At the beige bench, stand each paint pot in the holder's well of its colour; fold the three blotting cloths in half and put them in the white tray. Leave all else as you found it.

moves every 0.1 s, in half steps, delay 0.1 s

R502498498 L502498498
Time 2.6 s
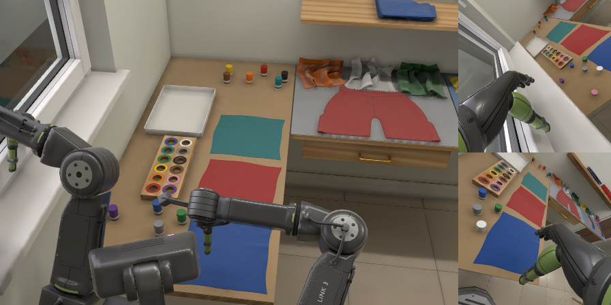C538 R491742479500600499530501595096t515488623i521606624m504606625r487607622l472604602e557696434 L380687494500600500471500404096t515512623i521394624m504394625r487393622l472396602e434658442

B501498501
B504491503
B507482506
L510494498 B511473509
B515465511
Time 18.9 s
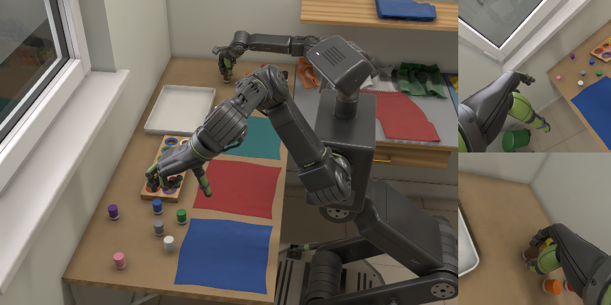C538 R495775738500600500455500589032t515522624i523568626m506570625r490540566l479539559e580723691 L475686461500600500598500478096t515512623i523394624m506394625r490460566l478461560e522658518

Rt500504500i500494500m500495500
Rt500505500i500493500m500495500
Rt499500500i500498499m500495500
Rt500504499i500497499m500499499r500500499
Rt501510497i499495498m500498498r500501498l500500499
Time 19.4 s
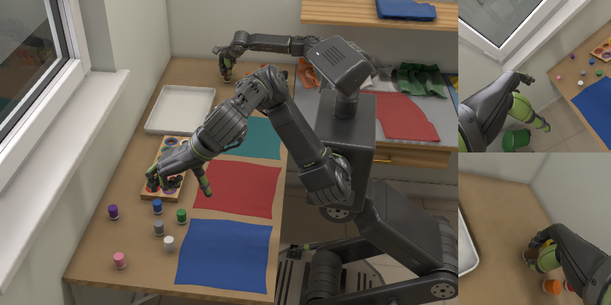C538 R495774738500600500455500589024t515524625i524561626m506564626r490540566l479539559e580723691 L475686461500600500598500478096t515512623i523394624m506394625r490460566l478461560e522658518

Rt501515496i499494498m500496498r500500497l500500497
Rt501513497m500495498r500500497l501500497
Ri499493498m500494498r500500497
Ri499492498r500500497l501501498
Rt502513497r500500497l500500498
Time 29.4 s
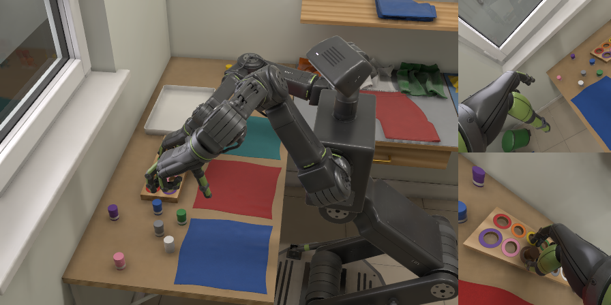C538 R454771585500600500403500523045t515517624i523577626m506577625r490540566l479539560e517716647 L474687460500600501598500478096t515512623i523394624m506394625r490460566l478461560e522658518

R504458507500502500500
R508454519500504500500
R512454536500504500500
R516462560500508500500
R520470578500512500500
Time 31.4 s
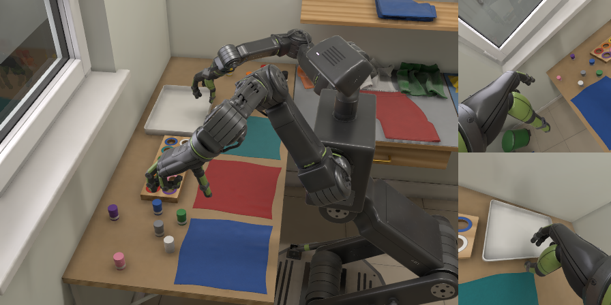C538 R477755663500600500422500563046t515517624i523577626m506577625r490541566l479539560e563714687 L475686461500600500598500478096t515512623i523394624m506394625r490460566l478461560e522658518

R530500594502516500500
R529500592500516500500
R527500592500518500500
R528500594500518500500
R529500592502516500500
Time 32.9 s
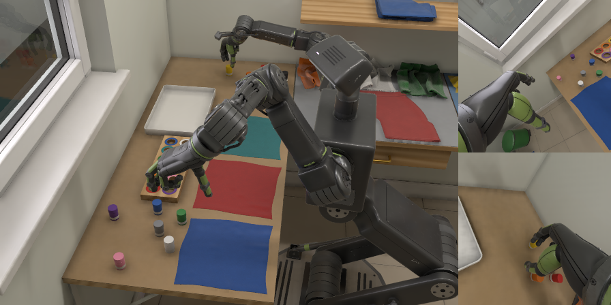C538 R498758736501600499456501590046t515517624i523577626m506577625r490541566l479539560e582719692 L475686461500600500598500478096t515512623i523394624m506394625r490460566l478461560e522658518

R505510556502508502500
R505508546502508500500
R505504532
R502502520500502500500
R502500510
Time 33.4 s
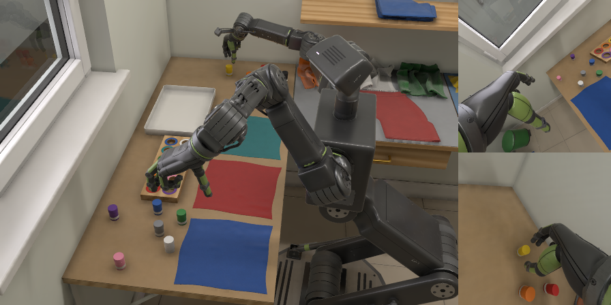C538 R500761750501600500462500593046t515517624i523577626m506577625r490541566l479539560e576720691 L475686461500600500598500478096t515512623i523394624m506394625r490460566l478461560e522658518

hold
hold
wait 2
R499496496
R499496494
hold
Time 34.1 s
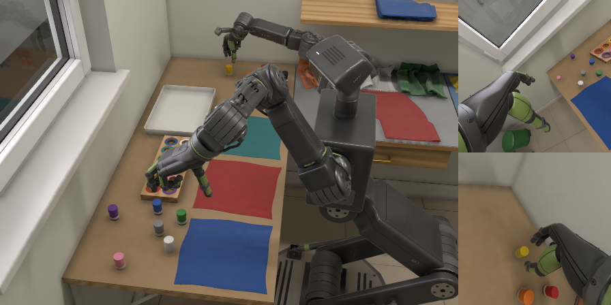C538 R500762752500600500462500593046t515517624i523577626m506577625r490541566l479539560e575720691 L475686461500600500598500478096t515512623i523394624m506394625r490460566l478461560e522658518

hold
hold
R500502502
R497510505500502502500
R493520507
R492528510
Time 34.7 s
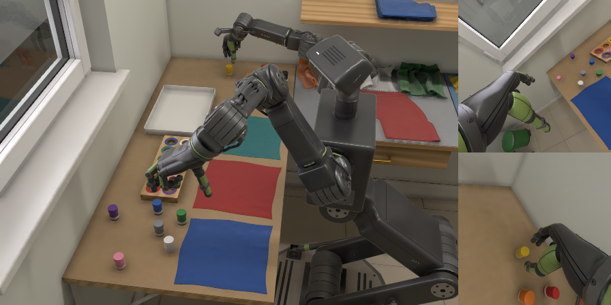C538 R499763752500600500463500593046t515517624i523577626m506577625r490541566l479539560e575720691 L475686461500600500598500478096t515512623i523394624m506394625r490460566l478461560e522658518

R493532507502500500500
R497532505
R498528502
R500524500
R500518498
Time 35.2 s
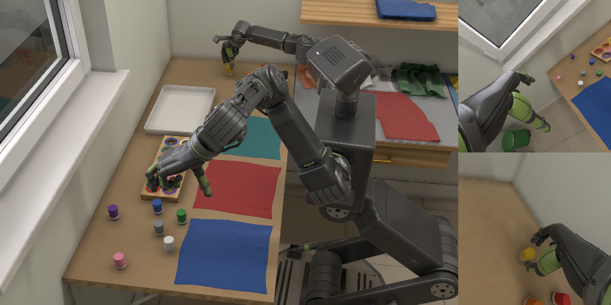C538 R498772754500600500463500593046t515517624i523577626m506577625r490541566l479539560e572723690 L475686461500600500598500478096t515512623i523394624m506394625r490460566l478461560e522658518

R502510498
R502502498
hold
hold
Rt500505500i500495500m500495500
hold
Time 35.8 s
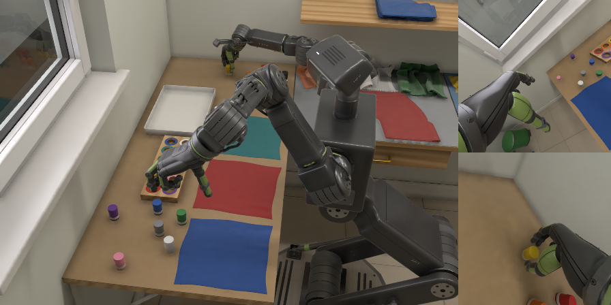C538 R498775754500600500463500593044t515518624i523576626m506576625r490541566l479539560e572724690 L475686461500600500598500478096t515512623i523394624m506394625r490460566l478461560e522658518

Rt500505500i500495500m500495500
Rt500504500i500495500m500495500
Rt500504500i500495500m500496500
Rt500504500i500495500m500495500
Rt500504500i500494500m500496500
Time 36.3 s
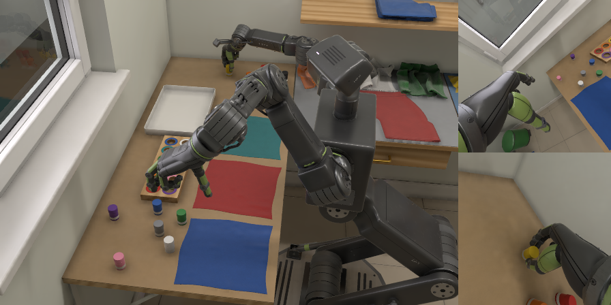C538 R498775754500600500463500593030t515524624i523568626m506569625r490541566l479539560e572724690 L475686461500600500598500478096t515512623i523394624m506394625r490460566l478461560e522658518

Rt500504500i500494500m500495500
Rt500502500i500494500m500495500
Rt500501500i500498500m501500500
Rt500507498i500497499m500499499r500500499l500500499
Rt501513497i499495498m500497498r500500497l500500497
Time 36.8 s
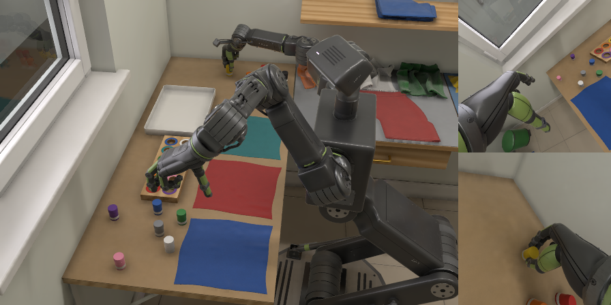C538 R498775754500600500463500593024t515526625i524564626m506565625r490541566l479539560e572724690 L475686461500600500598500478096t515512623i523394624m506394625r490460566l478461560e522658518

Rt501516495i499492497m500494497l501500497
Rt502515496r500500497
Rm500493498r500500497l501501498
Ri498492498l501501498
Rr500500497l500500498
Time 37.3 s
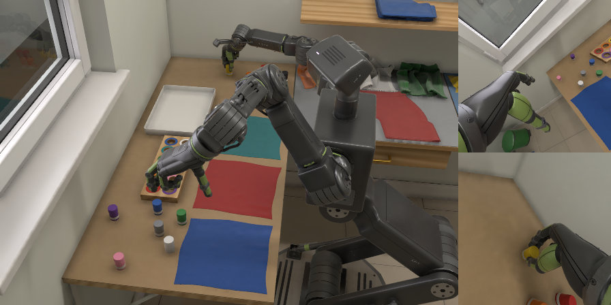C538 R498775754500600500463500593022t515527624i524563625m507565625r490540561l479540556e572724690 L475686461500600500598500478096t515512623i523394624m506394625r490460566l478461560e522658518

Rl500500498
Rr500501497l500500498
R500494498
R500486498i499491497r500501498l500501498
R502472498
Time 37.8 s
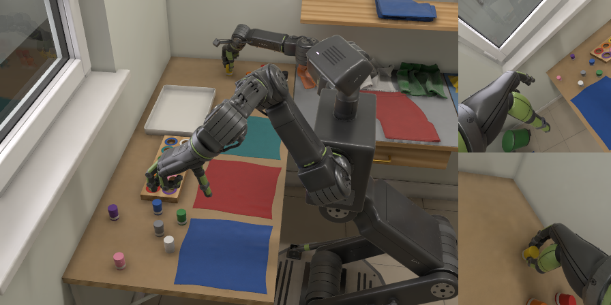C538 R498775754500600500463500593022t515527624i524564626m507564625r490541558l479540553e572723690 L475686461500600500598500478096t515512623i523394624m506394625r490460566l478461560e522658518

R502458498
R502446498r499501499l500501499
R501438496
R497440484500496500500
R490448469500492500500
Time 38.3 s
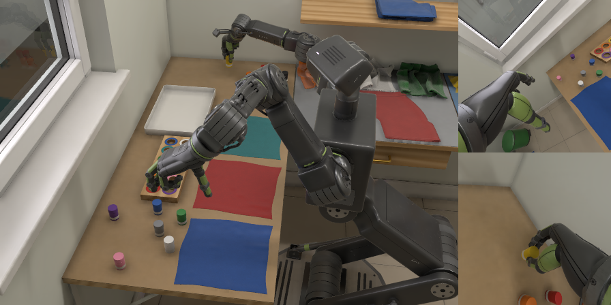C538 R497761753500600500462500593022t515527624i524563625m507564625r490542556l478542551e572719690 L475686461500600500598500478096t515512623i523394624m506394625r490460566l478461560e522658518

R484464450500490500500
R475478430500486500500e515492503
R470488414500482500500e515494503
R469494408500478500500e513494501
R468496406500478500500
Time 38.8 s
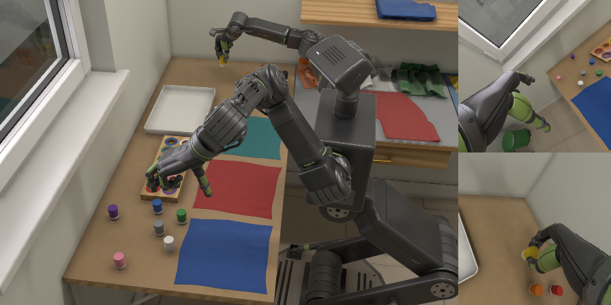C538 R491756737500600501451499587022t515527624i524563625m507564625r490542556l478542551e575718691 L475686461500600500598500478096t515512623i523394624m506394625r490460566l478461560e522658518

R468496405498478500500
R466496405498478500500
R466498405500480500500
R466498405500480500500t503515496r500501500
R466496403500478500500
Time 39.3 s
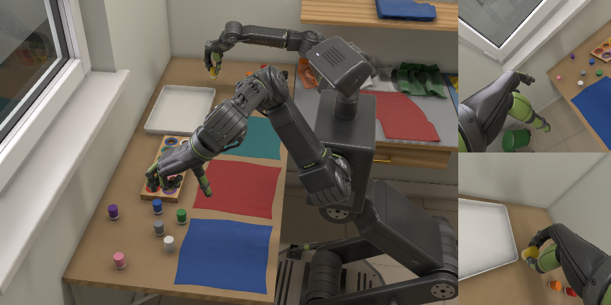C538 R482756712500600501435499576022t515527624i524563625m507564625r490542556l478542551e575717690 L475686461500600500598500478096t515512623i523394624m506394625r490460566l478461560e522659518

R466496403500478500500
R466498403500478500500
R466498403498478498500
R466496405498478500500
R466496405500478500500e460488486
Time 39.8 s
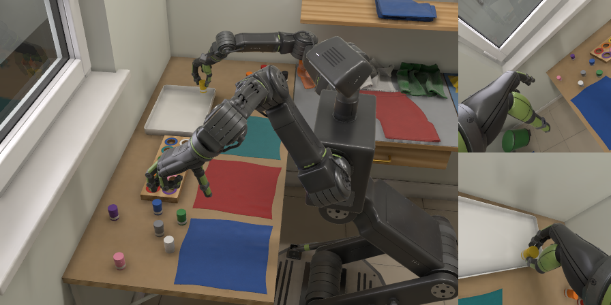C538 R472756687500600500421500561022t516527624i524563625m507564625r490543556l478542551e567716689 L475686461500600500598500478096t515512623i523394624m506394625r490460566l478461560e522659518

R468498406500480500500e456486483
R468496405500480500500
R468498405500478500500
R466496405498478500500
R466496405498478500500
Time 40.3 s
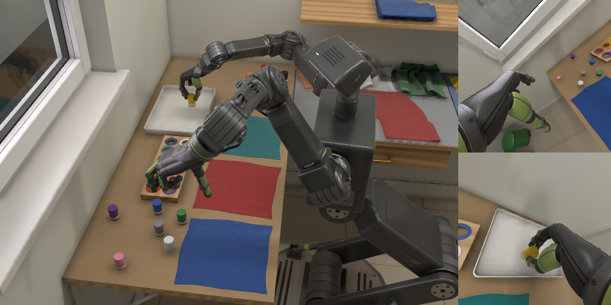C538 R461756659500600500409500542022t516527624i524563625m507564625r490543556l478542551e553714683 L475687461500600500598500478096t515512623i523394624m506394625r490460566l478461560e522658518

R468498406500478500500
R468498405500478502500
R468496406500480502500
R468496405500480500500
R470498404500478500500e450492455
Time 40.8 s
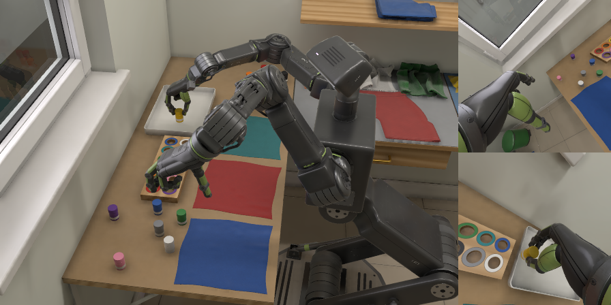C538 R452756634500600500403500524022t516527624i524563625m507564625r490543556l478542551e538713673 L474686460500600500598500478096t515512623i523394624m506394625r490460566l478461560e522658518

R474498405500478500500e454492454
R478496404500478500500e455494452
R480496402498480502500e457496450
R482498402498480502500
R484498405500478500500
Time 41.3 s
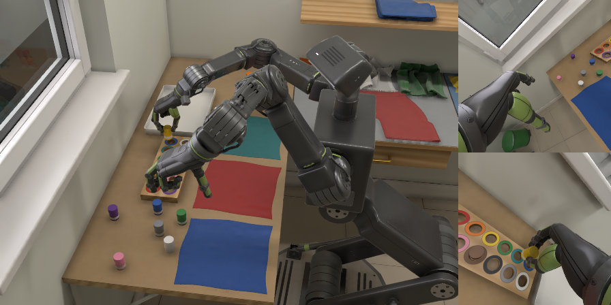C538 R446756610500600500400500506022t516527624i524563625m507564625r490543556l478542551e528711662 L474687460500600500598500478096t515512623i523394624m506394625r490460566l478461560e522658518

R485500409500480500500
R485506419500482500500
R489514435500486500500
R493522455498490502500t501515496
R497528476498494502500
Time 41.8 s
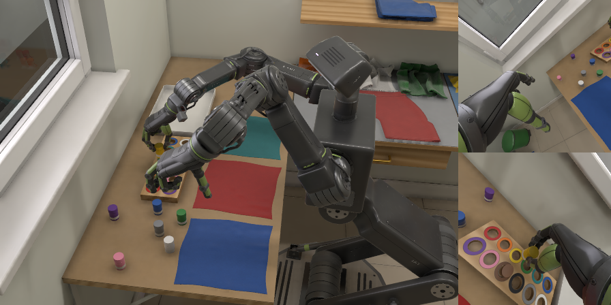C538 R441758589500600500401501490022t516527624i524563625m507564625r490543556l478542551e519712648 L474687460500600501598500478096t515512623i523394624m506394625r490460566l478461560e522658518

R501530494
R502524500
R502516502
R502508502
hold
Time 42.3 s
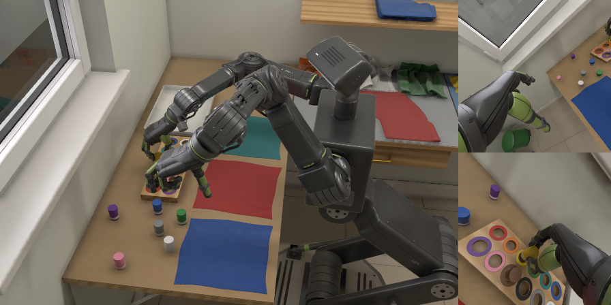C538 R441765587500600500401500488022t516527624i524563625m507564625r490543556l478542551e517716647 L474687460500600501598500478096t515512623i523394624m506394625r490460566l478461560e522658518

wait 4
R503498504
hold
R503498504
hold
hold
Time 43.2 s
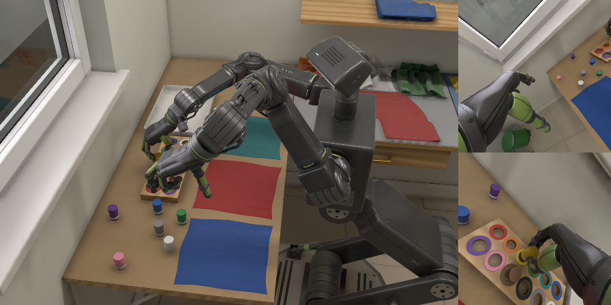C538 R441765587500600500401500488022t516527624i524563625m507564625r490543556l478542551e518716647 L474687460500600501598500478096t515512623i523394624m506394625r490460566l478461560e522658518

hold
R502498502
R503500504
R503504504
R503506504
R502506502
R502506502
R502506502
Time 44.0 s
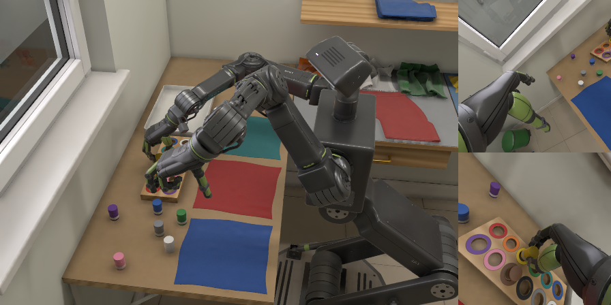C538 R441767587500600500401500488022t516527624i524563625m507564625r490543556l478542551e518717648 L474687460500600501598500478096t515512623i523394624m506394625r490460566l478461560e522658518

R502506502
R502506502
R502506502
R502506502
R502506502
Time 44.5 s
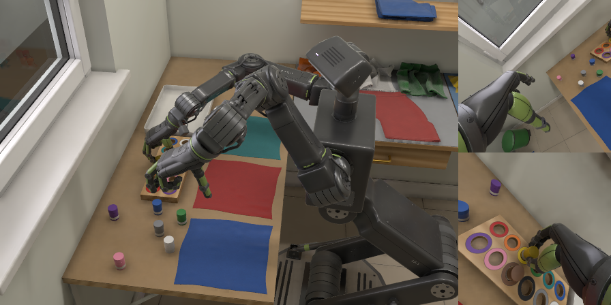C538 R441769587500600500401500488022t516527624i524563625m507564625r490543556l478542551e518718648 L474687460500600501598500478096t515512623i523394624m506394625r490460566l478461560e522658518

R502506502
R502506502
hold
R502500500
R502500500
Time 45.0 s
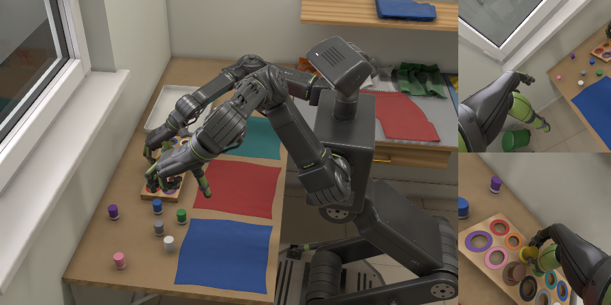C538 R441771588500600500401500488022t516527624i524563625m507564625r490543556l478542551e518719648 L474687460500600501598500478096t515512623i523394624m506394625r490460566l478461560e522658518

hold
R500500502
R500500502
R502500502
R502500502
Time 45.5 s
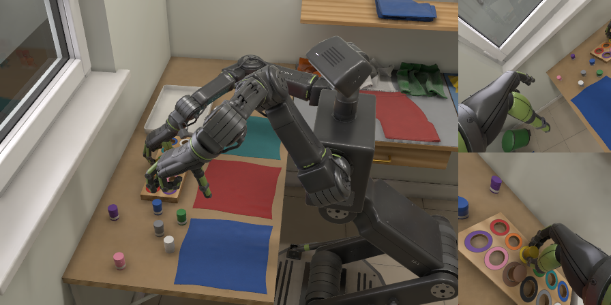C538 R441772587500600500401500488022t516527624i524563625m507564625r490543556l478542551e518719648 L474687460500600501598500478096t515512623i523394624m506394625r490460566l478461560e522658518

R502500502
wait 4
R502500502
hold
hold
Rt500507499i499496499m500497499
Rt500499500i500499500m500499500
Rt500498500i500502500m500502500
Rt500496500i500504500m500504500
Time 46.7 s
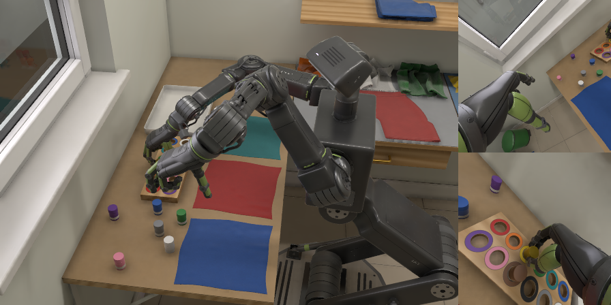C538 R441772587500600500401500488023t516526625i524563626m507564625r490543556l478542551e518719648 L474687460500600501598500478096t515512623i523394624m506394625r490460566l478461560e522658518

Rt500494500i500509500m500508500r500499502l500499501
Rt500496500r500500504l501497503
Rt499499500r500499504l500499504
Ri499501500l500499503
Rr500497504l500501504
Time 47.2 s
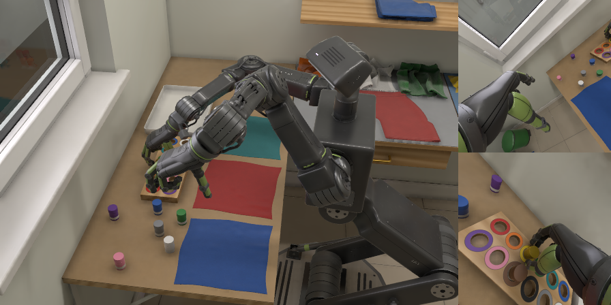C538 R441773588500600500401500488037t516520624i524573626m507572625r490542560l478540554e518720648 L474687460500600501598500478096t515512623i523394624m506394625r490460566l478461560e522658518

Rr500498504
Rr500499504
Rl500500501
hold
Rr500500501
Rt500495500i500505500m500505500l501499501
R502492500
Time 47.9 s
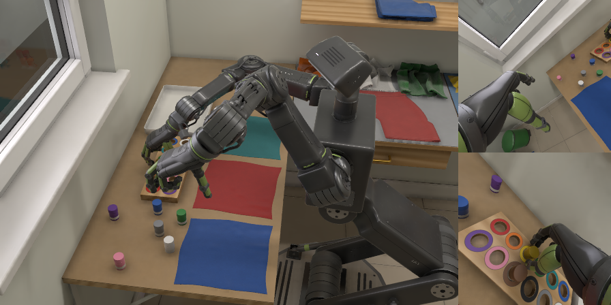C538 R441772588500600500401500488037t515521624i523573626m507573625r490540565l478540558e518720648 L474687460500600501598500478096t515512623i523394624m506394625r490460566l478461560e522658518

R502482500
R502468502l500500501
R503458505500502500500
R510452516500506500500
R519454531500508500500
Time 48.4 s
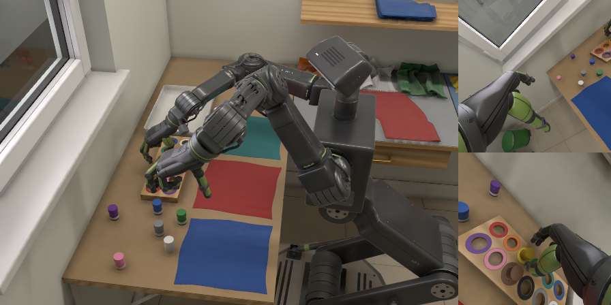C538 R441767588500600500401500489046t515516624i523577626m507578625r490540566l478539560e518717648 L474687460500600501598500478096t515512623i523394624m506394625r490460566l478461560e522658518

R529460551500514500500
R535470568500520500500
R541476579500524500500
R544480583500526498500
R546482586500526498500
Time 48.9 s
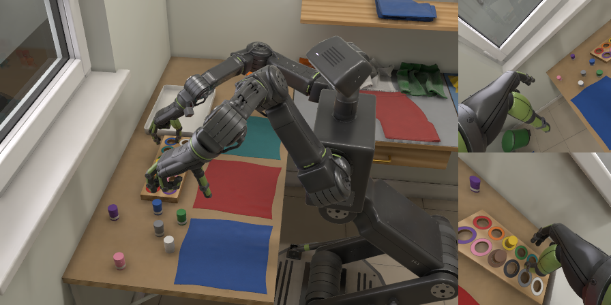C538 R449758602499600500400499503047t515516624i523577626m507578625r490540566l478539560e525711659 L475687460500600501598500478096t515512623i523394624m506394625r490460566l478461560e522658518

R546486584500526500500
R546490586502528500500
R546494584502530498500
R548498584500530498500
R548500584500530500500
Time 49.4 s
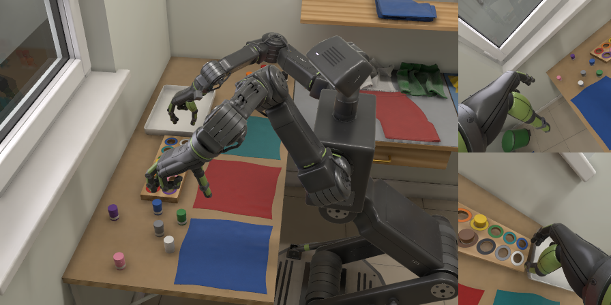C538 R462755627500600500405500532047t515516624i523577626m507578625r490540566l478539560e542710675 L475687460500600501598500478096t515512623i523394624m506394625r490460566l478461560e522658518

R548502586500530500500
R548502586500530500500
R548502584502530500500e558504533
R548502584502532498500e557502529
R548502584500532498500e556504525
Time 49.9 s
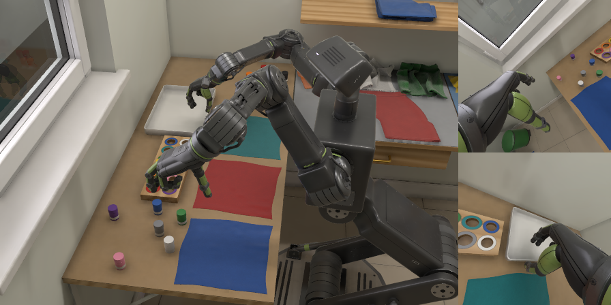C538 R476756650500600500418500557047t515516624i523577626m507578625r490540566l478539560e558712685 L475686460500600501598500478096t515512623i523394624m506394625r490460566l478461560e522658518

R548504582500530500500
R548504584500530500500
R548502584500530500500
R548502584502530500500
R548502582502532500500
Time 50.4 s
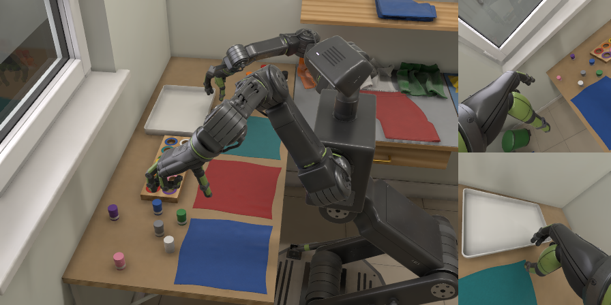C538 R489757673500600500438500578047t515516624i523577626m507578625r490540566l478539560e574716690 L475686461500600500598500478096t515512623i523394624m506394625r490460566l478461560e522658518

R548502582500532500500
R548502584500530500500
R548502584500530500500
R548502584502532498500
R546504582502530498500
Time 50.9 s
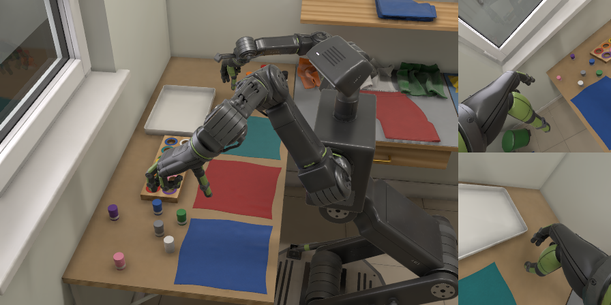C538 R502758696500600500463500593047t515516624i523577626m507578625r490540566l478539560e586719692 L475686461500600500598500478096t515512623i523394624m506394625r490460566l478461560e522658518

R543504579500528500500
R540504575500524500500
R535506570502518500500
R530508565502514500500
R525510562500512500500
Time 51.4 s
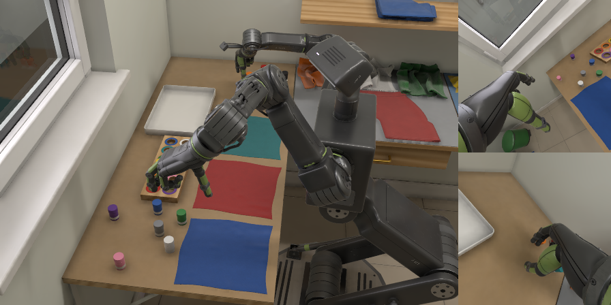C538 R512760714500600500483500598047t515516624i523577626m507578625r490540566l478539560e592722692 L475686461500600500598500478096t515512623i523394624m506394625r490460566l478461560e522658518

R525510560500508500500
R522510557502508502500
R519508551502506502500
R517506543502506500500
R512502530
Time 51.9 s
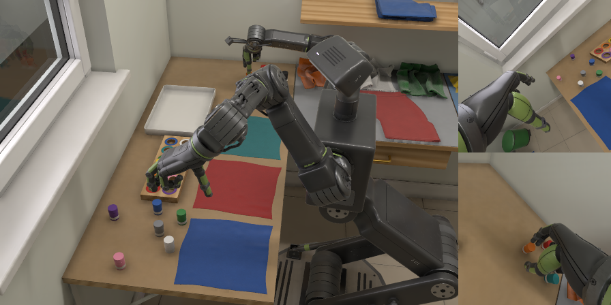C538 R518763730500600500491500600047t515516624i523577626m507578625r490540566l478539560e596723692 L475686461500600500598500478096t515512623i523394624m506394625r490460566l478461560e522658518

R506500517500502500500
R501500506
R500498500
hold
hold
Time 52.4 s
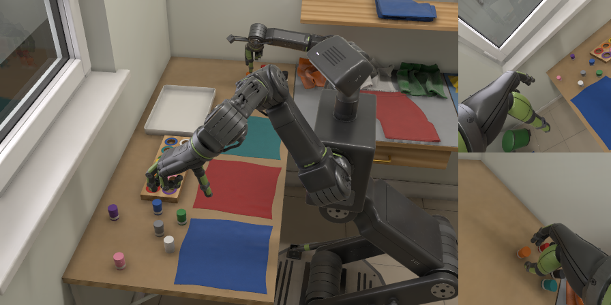C538 R520764735500600500493500600047t515516624i523577626m507578625r490540566l478539560e596723692 L475686461500600500598500478096t515512623i523394624m506394625r490460566l478461560e522658518

hold
hold
R499496496
R499496494
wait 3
R498502502
R497508507
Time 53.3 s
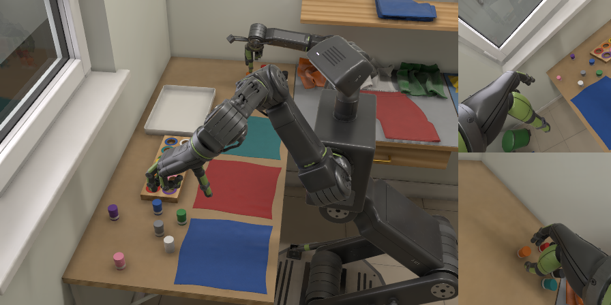C538 R520764735500600500493500600047t515516624i523577626m507578625r490540566l478539560e596723692 L475686461500600500598500478096t515512623i523394624m506394625r490460566l478461560e522658518

R498516509
R498522509
R498526509
R499528506
R500526502
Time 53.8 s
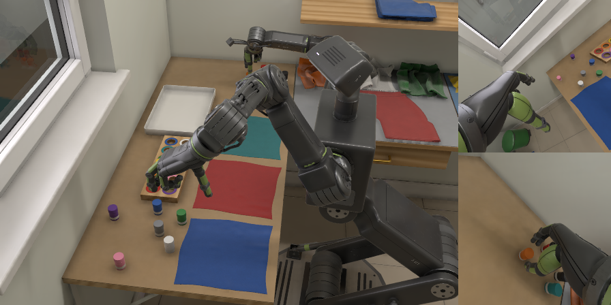C538 R519769737500600500493500600047t515516624i523577626m507578625r490540566l478539560e595724692 L475686461500600500598500478096t515512623i523394624m506394625r490460566l478461560e522658518

R500522498
R502516498
R500508498
R500502498
hold
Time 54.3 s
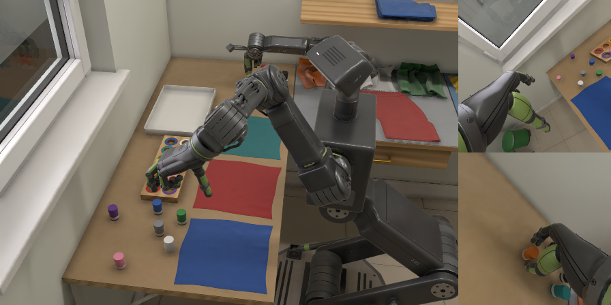C538 R519775738500600500493500600047t515516624i523577626m507578625r490540566l478539560e595724692 L475686461500600500598500478096t515512623i523394624m506394625r490460566l478461560e522658518

hold
R500498500500502500500
hold
hold
Rt500506500i500494500m500495500
hold
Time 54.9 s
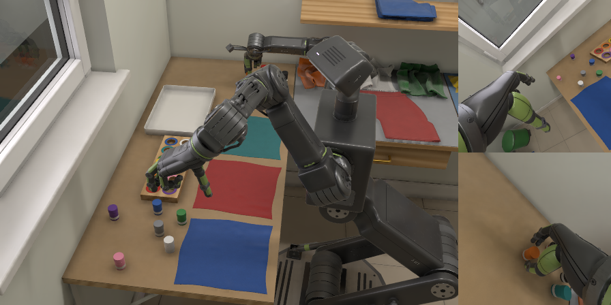C538 R519775738500600500494500600046t515516624i523577626m507577625r490540566l478539560e595724692 L475686461500600500598500478096t515512623i523394624m506394625r490460566l478461560e522658518

Rt500505500i500494500m500495500
Rt500505500i500494500m500495500
Rt500504500i500494500m500495500
Rt500504500i500494500m500495500
Rt500505500i500494500m500495500
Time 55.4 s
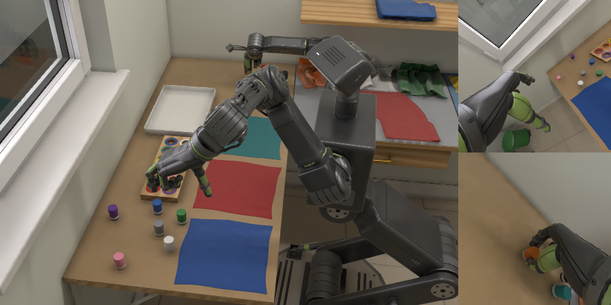C538 R519775738500600500494500600027t515525625i524566626m507568625r490540566l478539560e595724692 L475686461500600500598500478096t515512623i523394624m506394625r490460566l478461560e522658518

Rt500505500i500494500m500495500
Rt500502500i500498500m500499500
Rt501507498i500497499m500498499r500501499l501500499
R502498498t501513496i499494497m499495497r500500497l501500497
Rt501516495i499492497m499493497
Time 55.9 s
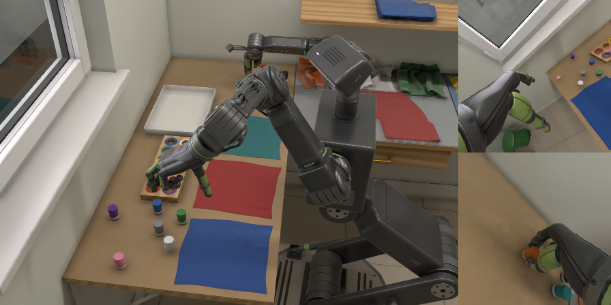C538 R519775738500600500494500600023t515527625i524563626m507566626r490540565l479540559e595724692 L475686461500600500598500478096t515512623i523394624m506394625r490460566l478461560e522658518

Rt501514496r500500497l501500497
Rt501515496i499492498m500493498r500500497
Rr500500497l500500498
Rr500500497l500500498
hold
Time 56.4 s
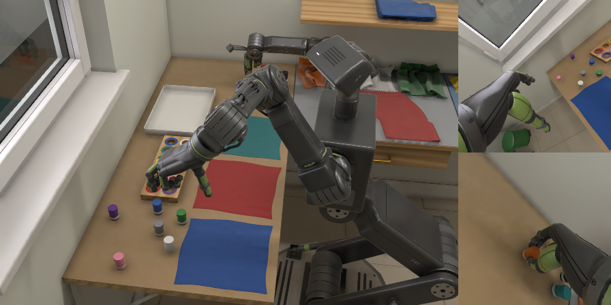C538 R519775738500600500494500600022t515528624i524563626m506565625r490540560l479540554e595724692 L475686461500600500598500478096t515512623i523394624m506394625r490460566l478461560e522658518

R500496498r500501497l500501498
R500490498
R499484496
R496474489500498500500t502515496r500501499l500501498
R492464479500494500500
R482458461502490500500
